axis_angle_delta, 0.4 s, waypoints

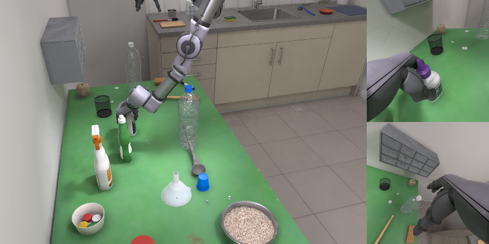R 480 -203 510, 0 0 -100, 100 0 0, 96, tips 15 -12 123, 26 105 124, 5 106 125, -16 106 122, -40 102 103. L 478 201 95, -5 -34 -94, -99 15 0, 38, tips 15 -21 124, 23 -76 125, 5 -73 125, -13 -69 122, -36 -87 110. Base. Camera -27 1379 891, 17 -82 -55, -98 -20 0

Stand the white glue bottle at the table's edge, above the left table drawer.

right position: 0.0 0.0 0.0
left position: 0.1 0.0 1.0; gripper: 2.2; thumb: 0.2 -2.6 -0.7; index: -0.1 1.7 -0.3; middle: 0.0 1.1 -0.3; ring: 0.0 0.0 0.0; little: 0.0 0.0 0.0
base: 0.0 0.0 0.0
